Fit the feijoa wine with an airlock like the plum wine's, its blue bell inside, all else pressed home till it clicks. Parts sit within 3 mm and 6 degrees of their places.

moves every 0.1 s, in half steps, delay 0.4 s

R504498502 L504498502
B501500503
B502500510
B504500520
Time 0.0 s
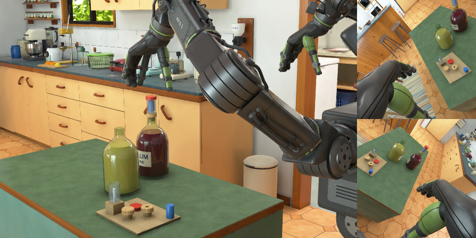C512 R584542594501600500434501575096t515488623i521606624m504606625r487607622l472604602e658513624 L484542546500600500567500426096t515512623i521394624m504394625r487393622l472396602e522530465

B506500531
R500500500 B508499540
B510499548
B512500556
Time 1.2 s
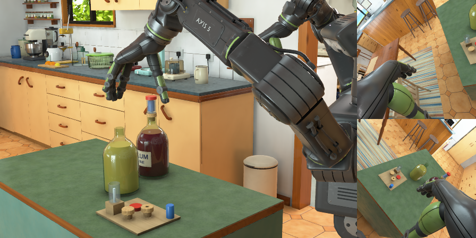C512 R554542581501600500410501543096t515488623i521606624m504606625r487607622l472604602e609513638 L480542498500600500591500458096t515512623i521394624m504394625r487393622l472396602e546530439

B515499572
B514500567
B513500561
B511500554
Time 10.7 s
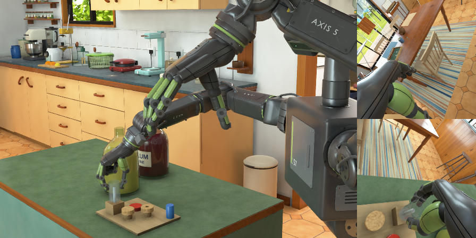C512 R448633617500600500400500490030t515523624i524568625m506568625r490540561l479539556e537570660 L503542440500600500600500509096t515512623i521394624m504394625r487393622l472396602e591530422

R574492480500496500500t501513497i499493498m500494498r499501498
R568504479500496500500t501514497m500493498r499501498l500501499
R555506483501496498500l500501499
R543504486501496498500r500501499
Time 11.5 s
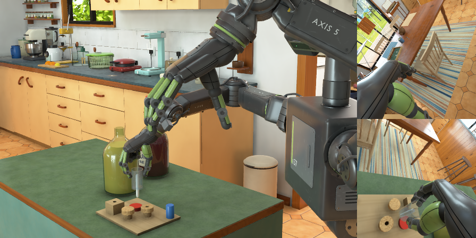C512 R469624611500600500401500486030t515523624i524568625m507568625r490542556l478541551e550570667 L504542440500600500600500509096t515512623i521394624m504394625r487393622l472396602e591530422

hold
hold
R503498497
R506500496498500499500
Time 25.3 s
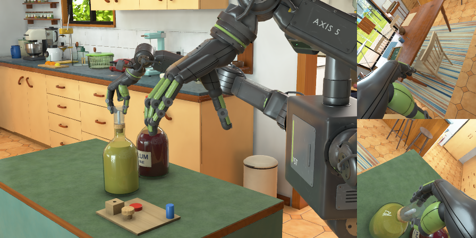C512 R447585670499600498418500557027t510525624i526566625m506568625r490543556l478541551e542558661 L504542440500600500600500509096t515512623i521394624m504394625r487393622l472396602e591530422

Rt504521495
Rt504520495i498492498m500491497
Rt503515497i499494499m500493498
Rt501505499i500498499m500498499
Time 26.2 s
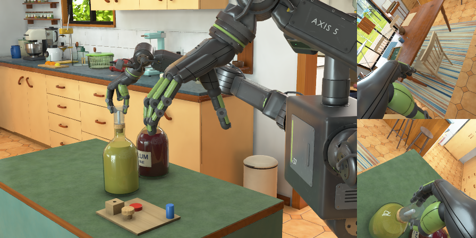C512 R447585670499600498418500557030t510522624i525567625m507568626r490543556l478541551e542558661 L503542440500600500600500509096t515512623i521394624m504394625r487393622l472396602e591530422

R503470499t504493500m500508499r500498507l501498505
R503462499t503499500l500500503
R503466499r500500503l500500503
R503476497r500500502l500500503
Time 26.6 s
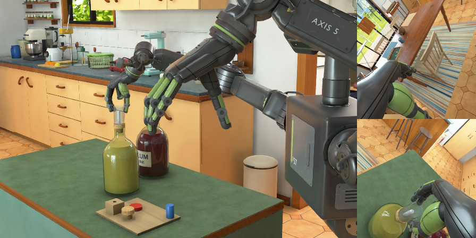C512 R447583670499600498418500557050t511513624i525578626m507579626r490542558l478541553e541557660 L504542440500600500600500509096t515512623i521394624m504394625r487393622l472396602e591530422

R503488499t500501500r500500502l501500502
hold
Rr500500502l501500501
R503498499
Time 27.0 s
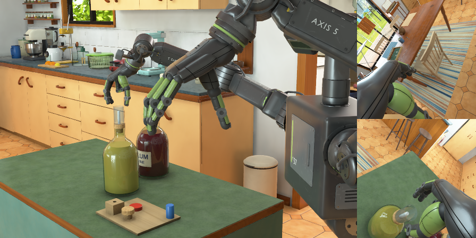C512 R447576670499600498418500557058t515510624i524583625m507583625r490541563l478540557e540554658 L503542440500600500600500509096t515512623i521394624m504394625r487393622l472396602e591530422

hold
Rt500498501i498503501m499496499
Rt500491501i496511501m498482490
Rt500483500i494517500m499464469
Rt500481498i493517498m500467460l500499500
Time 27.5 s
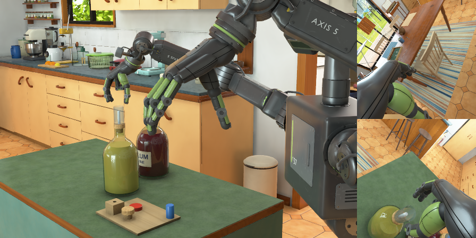C512 R447575670499600498418500557058t515510624i524583625m507583625r490541566l479540559e540554658 L503542440500600500600500509096t515512623i521394624m504394625r487393622l472396602e591530422

Ri495511497m502482463
hold
Ri499502499
Rm500500497
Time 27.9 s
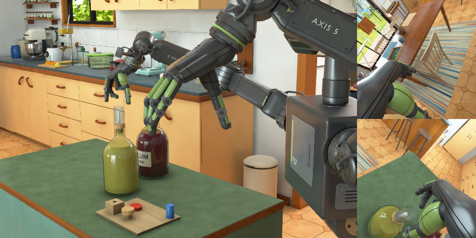C512 R447575670499600498418500557067t515491624i517603625m505545589r490541566l479539559e540554658 L503542440500600500600500509096t515512623i521394624m504394625r487393622l472396602e591530422

R502496496t500505501i499495501
R502492486500496500500t500511501i500488501
R503490468500490500500t500515501
R501496448500486500500t500512500i500493499
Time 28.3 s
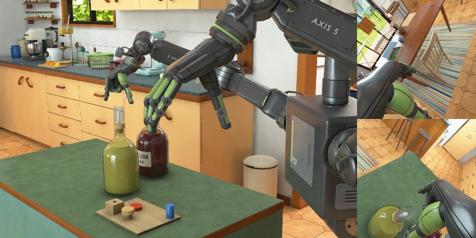C512 R447575670499600498418500557069t515488623i515602625m506544575r490541566l479539559e540554658 L503542440500600500600500509096t515512623i521394624m504394625r487393622l472396602e591530422

R502504431502484501500t500511500i500493499
R505514417502482501500t500512500i500490500
R511524409500482500500t500511500i500489500
R524536414498482499500t500504500i500497500r500500499e514510513
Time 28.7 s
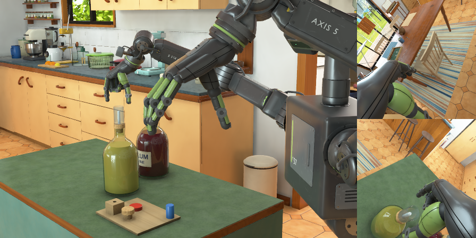C512 R447575663499600498414500552049t515503624i515590626m506544574r490541566l479539559e540554658 L504542440500600500600500509096t515512623i521394624m504394625r487393622l472396602e591530422

R536546422500484500500t500501500i500497500r500499500
R546552433500484500500i500496500
R552558440500482500500t501508499i501489499m500500498r500500498l500501499
R554562445500482500500t500502500i500497500m499500500r499500500l500501500
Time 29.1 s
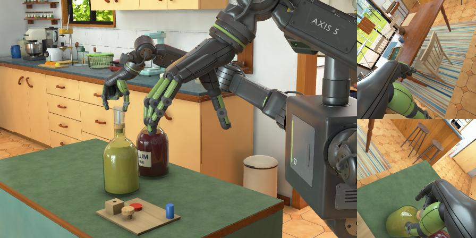C512 R450582642499600499407500538032t515515624i515580626m506544574r490541566l479539559e542556660 L503543440500600500600500509096t515512623i521394624m504394625r487393622l472396602e591530422

R556566450498482499500i500502500m500500501l500500501
R559564454498482499500m500500501r500500501
R561564455500482500500
R560566456500484500500
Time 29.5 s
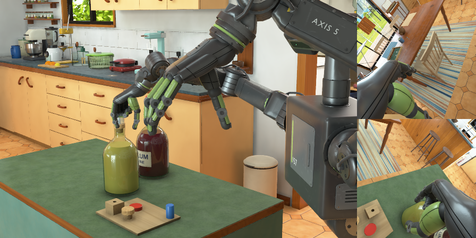C512 R461596629499600500403499525025t515518624i516573625m506544574r490540565l479540559e548562665 L504542440500600500600500509096t515512623i521394624m504394625r487393622l472396602e591530422

R558566456501484498500
R558566456501482498500
R558566456500482500500
R555566458500482500500
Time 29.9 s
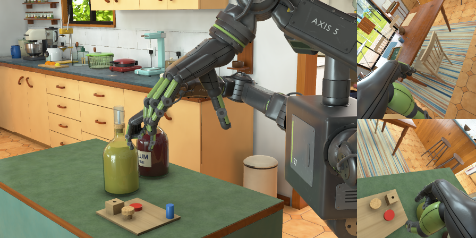C512 R474611619499600499401499512028t515516625i515577625m506544574r490540566l479539560e555568669 L504542440500600500600500509096t515512623i521394624m504394625r487393622l472396602e591530422

R548564464500484500500
R539556471500486500500
R527548479500488500500e501504498
R514536488
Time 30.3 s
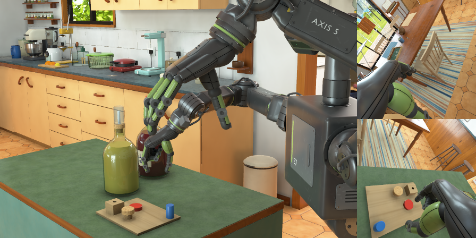C512 R485624610499600500400499500029t515516625i515577625m506544574r490540566l479539560e559572671 L504542440500600500600500509096t515512623i521394624m504394625r487393622l472396602e591530422

R506524496
R503512499
R502502501
hold
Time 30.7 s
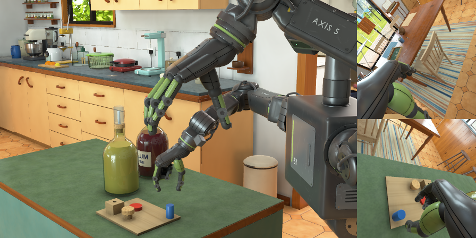C512 R491635605499600500400499492029t515516625i515577625m506544574r490540566l479539560e559574671 L504542440500600500600500509096t515512623i521394624m504394625r487393622l472396602e591530422

hold
hold
hold
R499498502
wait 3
R501510498t500504500i500498500
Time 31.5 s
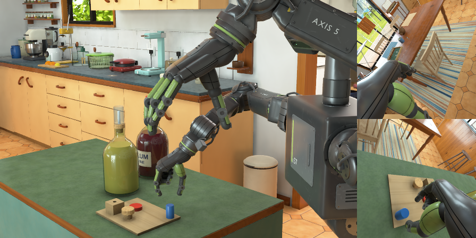C512 R492637605499600500400499492029t515516625i515577625m506544574r490540566l479539560e559574671 L504542440500600500600500509096t515512623i521394624m504394625r487393622l472396602e591530422

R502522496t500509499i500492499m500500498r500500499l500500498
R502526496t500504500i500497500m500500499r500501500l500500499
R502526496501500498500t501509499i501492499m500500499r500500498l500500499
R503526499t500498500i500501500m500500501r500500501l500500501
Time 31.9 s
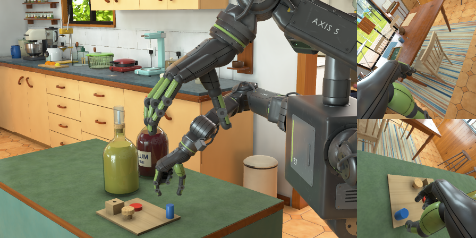C512 R492638605499600500400499492028t515517625i515576625m506544574r490540566l479539560e559574671 L504542440500600500600500509096t515512623i521394624m504394625r487393622l472396602e591530422

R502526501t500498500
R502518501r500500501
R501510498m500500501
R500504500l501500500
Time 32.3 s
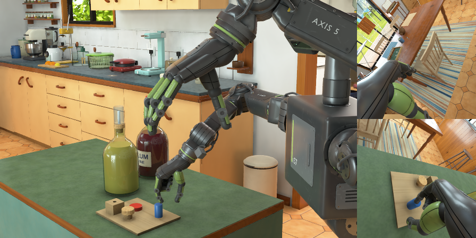C512 R492644605500600500400500492016t515525624i516569625m506544573r490540565l478539559e556575670 L504542440500600500600500509096t515512623i521394624m504394625r487393622l472396602e591530422

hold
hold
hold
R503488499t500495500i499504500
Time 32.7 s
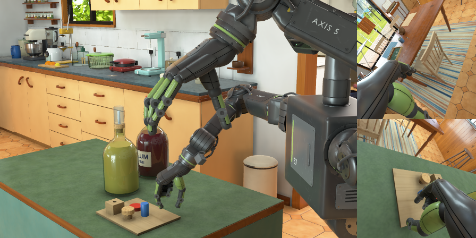C512 R492647604500600500400500492021t515522624i516573625m506543574r490540566l478539560e556576670 L504542440500600500600500509096t515512623i521394624m504394625r487393622l472396602e591530422

R503476499
R503468499
R503466499
R502472501
R502480501
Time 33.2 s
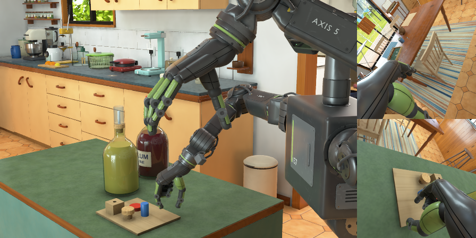C512 R492645605500600500400500492025t515519624i515575625m506543574r490540566l479539560e556576670 L504542440500600500600500509096t515512623i521394624m504394625r487393622l472396602e591530422

R502490501
hold
hold
hold
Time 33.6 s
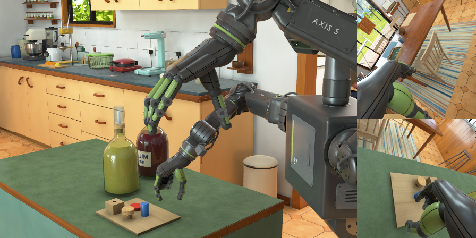C512 R492639604500600500400500492028t515517624i515576625m506543574r490540566l479539560e558575671 L504542440500600500600500509096t515512623i521394624m504394625r487393622l472396602e591530422

R496494500500508500500
R490488502500518500500
R481486505500528500500
R472488505500532500500e460486481
R464488508500534500500
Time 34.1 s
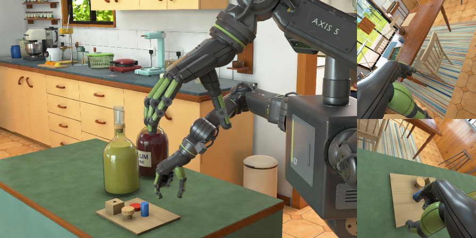C512 R492638605500600500400500494028t515517624i515576625m506543574r490540566l479539560e557575670 L504542440500600500600500509096t515512623i521394624m504394625r487393622l472396602e591530422

R458486510500536500500
R458488510500536500500
R459490509500536500500
R459496509500536500500
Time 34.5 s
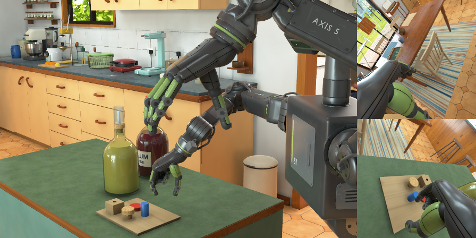C512 R487636606500600500401500514028t515517624i515576625m506543574r490540566l479539560e549572667 L504542440500600500600500509096t515512623i521394624m504394625r487393622l472396602e591530422

R464504508500534500500
R475512507502528501500
R489516504502520501500
R497516503499512502500
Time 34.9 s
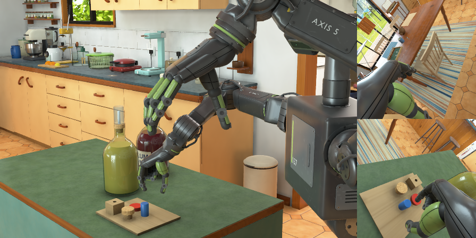C512 R476634608500600500410500544028t515517624i515576625m506543574r490540566l479539560e540571661 L504542440500600500600500509096t515512623i521394624m504394625r487393622l472396602e591530422

R501512503
R504504502500500500500
hold
hold
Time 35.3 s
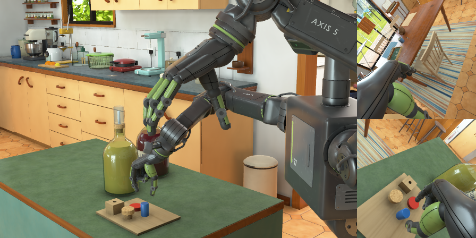C512 R472637609500600500418500558028t515517624i515576625m506543574r490540566l479539560e535572657 L503542440500600500600500509096t515512623i521394624m504394625r487393622l472396602e591530422

R500512500t500504500i500496500
R502526501t501506500i501496500m500500499r500500499
R504532502t500504500i500497500m500500499r499500500
R502528501t500505500i500495500r500500499
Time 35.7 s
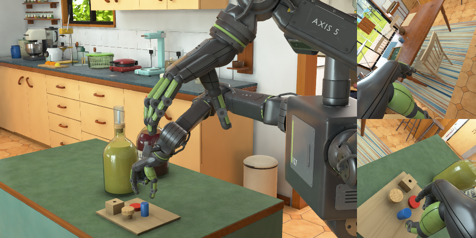C512 R472638609500600500419500558028t515517624i515576625m506543574r490540566l479539560e534572657 L504542440500600500600500509096t515512623i521394624m504394625r487393622l472396602e591530422

R502522501t500499500i500501500m500500501r500500501
R502514501t500506499i501494499m500500499r500500499l500500499
Rt500498500i500501500m500500501r500500501l500501500
R502500501r500501500l500500501
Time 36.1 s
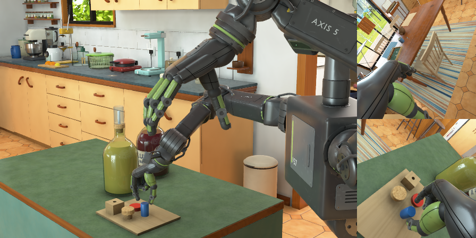C512 R472646609500600500419500558019t515523624i515571625m506543573r490540566l479539560e534575657 L503542440500600500600500509096t515512623i521394624m504394625r487393622l472396602e591530422

Rr500500501l500500501
hold
Rt500505500i500496500
Rr500500499
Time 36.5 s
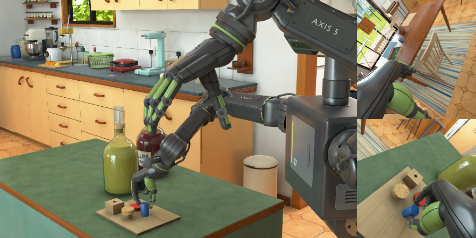C512 R472647609500600500419500558021t515521624i515572625m506543574r490541566l479539560e533576657 L504542440500600500600500509096t515512623i521394624m504394625r487393622l472396602e591530422

Ri500496500
Rt500504500i500496500
Rt500503500i500496500
Rt500503500i500496500
Rt500504500i500496500
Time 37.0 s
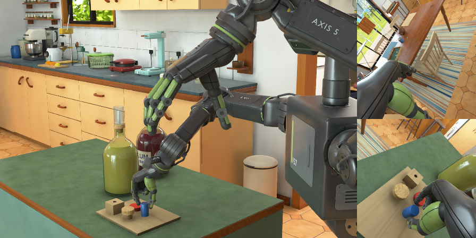C512 R472647609500600500419500558015t515526624i515569625m506543574r490540566l479539560e533576657 L504542440500600500600500509096t515512623i521394624m504394625r487393622l472396602e591530422

Rt500503499i500497499m500500499l500500499
Rt500507498i501493498m500500497r500500498l500500498
Rt500510497i501490497r500500497l501500497
R502496501m500500497r500500497
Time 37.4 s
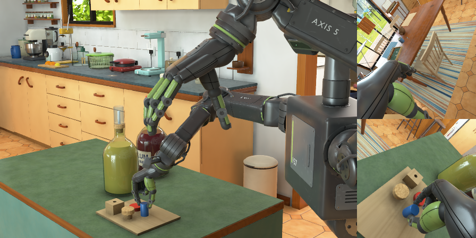C512 R472647609500600500419500558011t515528624i515566626m506543574r490540566l479539560e533576657 L504542440500600500600500509096t515512623i521394624m504394625r487393622l472396602e591530422

R502480501t500510497i501489497m500500497r500500497l501501497
R500460504m500500497r500500497
R497442516m500500497r500500497l500500498
R493430527t501510498m500500497r500500497l500500498e521470516
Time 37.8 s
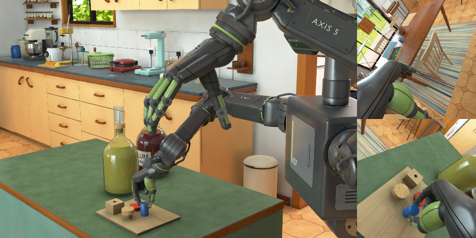C512 R472647609500600500419500558010t515529624i515565625m506543572r490540564l479539558e533576657 L503542440500600500600500509096t515512623i521394624m504394625r487393622l472396602e591530422

R488418538
R484410547m500500497r500501497l500501498
R481408553
R481408555500498500500
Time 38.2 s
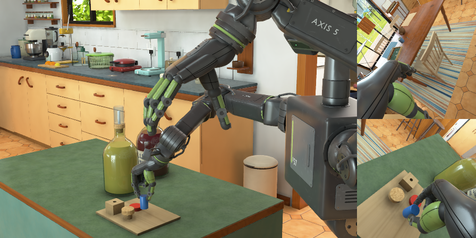C512 R471638611500600500419500558009t515529624i515565625m507544568r490540560l479540555e537571659 L503542440500600500600500509096t515512623i521394624m504394625r487393622l472396602e591530422

R481410555m500501498r499501499l500501498
R481410555
R481410555
R481412555m500501499r500502499
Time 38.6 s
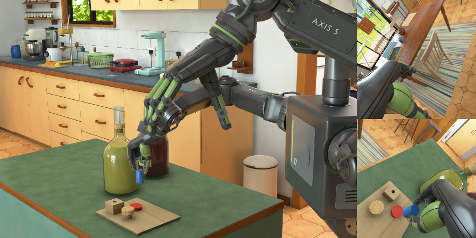C512 R467618622500600500419500558009t515529624i515564625m507544565r490541557l478541553e543566663 L504542440500600500600500509096t515512623i521394624m504394625r487393622l472396602e591530422

R482412556e507474499
R480410557e501472494
R480410557499498502500e494470489
R481412555
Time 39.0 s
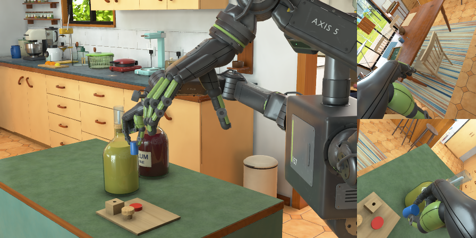C512 R462599634500600500418500558010t515529624i515564625m507545563r490542556l478542551e546562664 L503542440500600500600500509096t515512623i521394624m504394625r487393622l472396602e591530422

R481414559
R477418562502500501500
R474432570
R474454571
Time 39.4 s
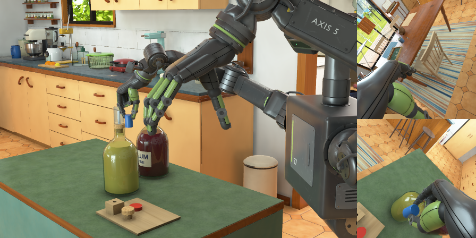C512 R457579647500600499418500557010t515529624i515564625m507545562r490543556l478542551e544555661 L503542440500600500600500509096t515512623i521394624m504394625r487393622l472396602e591530422

R477488562
R483518549
R489526535
R495520522
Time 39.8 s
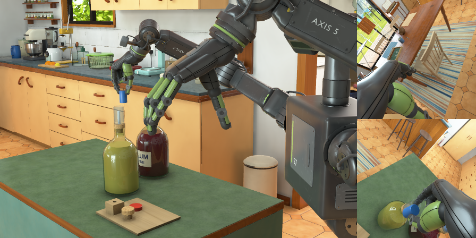C512 R451563661500600499418501557010t515529624i515564625m507545562r490543556l478542551e539549655 L503542440500600500600500509096t515512623i521394624m504394625r487393622l472396602e591530422

R500510509
R502502501
hold
hold
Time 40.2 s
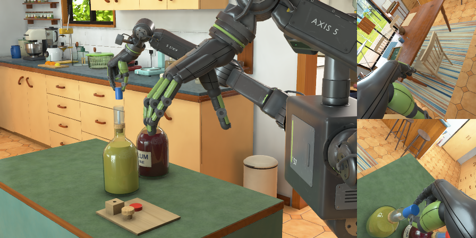C512 R447566671500600500418500557010t515529624i515564625m507545562r490543556l478542551e537550655 L503542440500600500600500509096t515512623i521394624m504394625r487393622l472396602e591530422

hold
hold
hold
R503496497
hold
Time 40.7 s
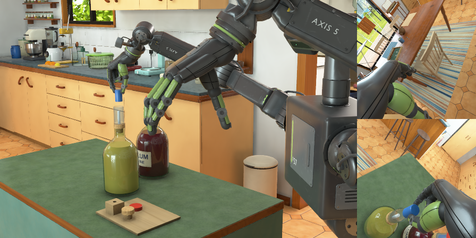C512 R447567672500600500418500557010t515529624i515564625m507545562r490543556l478542551e538551655 L503542440500600500600500509096t515512623i521394624m504394625r487393622l472396602e591530422

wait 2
R502502496
R501506492
R501510492
R501514492
R502518494
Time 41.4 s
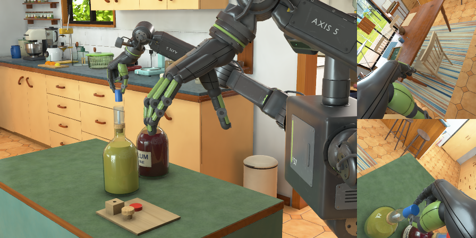C512 R447568671500600500418500557010t515529624i515564625m507545562r490543556l478542551e538551655 L503542440500600500600500509096t515512623i521394624m504394625r487393622l472396602e591530422

R503518499
R502518501
R503518499
R503516499
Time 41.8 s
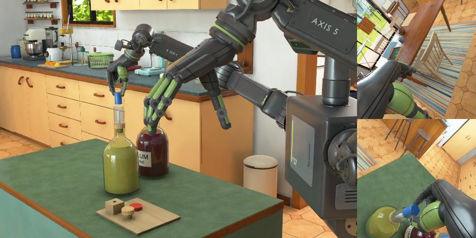C512 R447571669500600500418500557010t515529624i515564625m507545562r490543556l478542551e538553656 L503542440500600500600500509096t515512623i521394624m504394625r487393622l472396602e591530422

R503512499
R503508499
R503506499
hold
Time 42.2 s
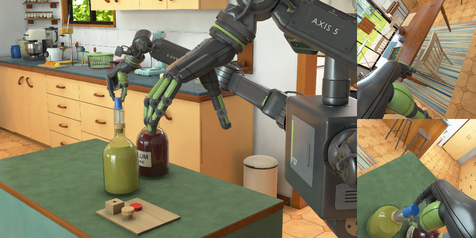C512 R447575670500600500418500557010t515529624i515564625m507545562r490543556l478542551e539555658 L503542440500600500600500509096t515512623i521394624m504394625r487393622l472396602e591530422

hold
hold
Rt500505499i501495499
Rt500501500i500499500
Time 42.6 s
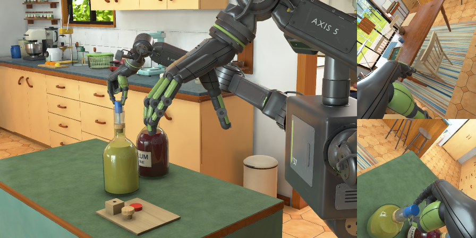C512 R447577669500600500418500557010t515529624i515564625m507545562r490543556l478542551e540556659 L503542440500600500600500509096t515512623i521394624m504394625r487393622l472396602e591530422

Rt500498500i500502500
Rt500496500i500504500
Rt500494500i500505500m500499503r500499502l500499501
Rm500499506r500496504l501498505
Rr500499505l500499504
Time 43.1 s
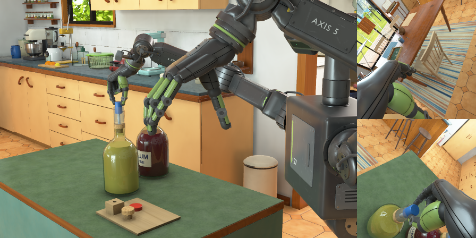C512 R447577669500600500418500557012t515528624i515566625m507545562r490543556l478542551e540556659 L503542440500600500600500509096t515512623i521394624m504394625r487393622l472396602e591530422

Rm500500506r500499503l501498504
R502490501m500500505r500501504l501499504
R502478501m500500502l501499504
R503476499m499500502r500501503
